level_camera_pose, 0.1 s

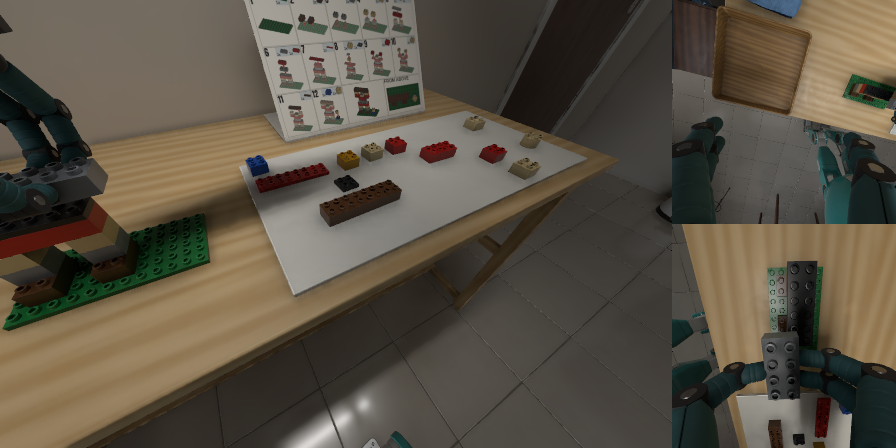R -238 118 156, 1 100 0, -47 0 89, 26, tips 0 -23 129, 12 19 129, -12 20 130. L -522 -125 -72, 0 100 0, 78 0 63, 126, tips 0 75 145, 12 -74 147, -12 -74 147. Base. Head -39 46. Camera 999, 0 72 70, 100 0 0
R441529289501600500453500589026t500500500i500500500m500500500 L370469232500600500578500563126t500500500i500500500m500500500 B500500500 E500500

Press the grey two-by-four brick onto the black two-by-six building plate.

R430530289500600500454500589011t500516491i500487494m500486494 E501500
